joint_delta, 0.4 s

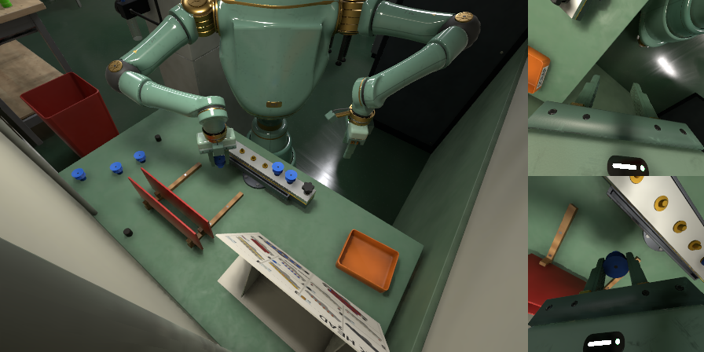R joints 75 47 -84 116 107 -107 91, 402 -194 975, 1 -1 -100, -20 98 -1, 36. L joints 110 49 -116 119 -113 86 -57, 400 217 1032, 0 0 -100, -99 17 0, 56. Torso joints 397. Base. Camera 954 -85 1657, -58 4 -81, 4 100 2

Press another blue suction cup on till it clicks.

R547327469437529477578490 L500501500500500500500500 B500500500
